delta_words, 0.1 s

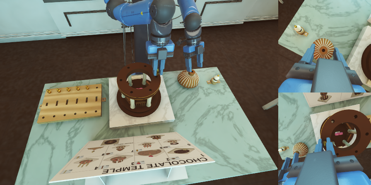R 80 421 369, 3 97 -26, -99 0 -13, 15. L 303 534 500, 24 85 -47, -89 0 -46, 63. Base. Camera 635, 0 85 53, 100 -1 0

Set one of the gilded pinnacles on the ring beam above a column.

R down 3 close 5 L right 0 B500500500
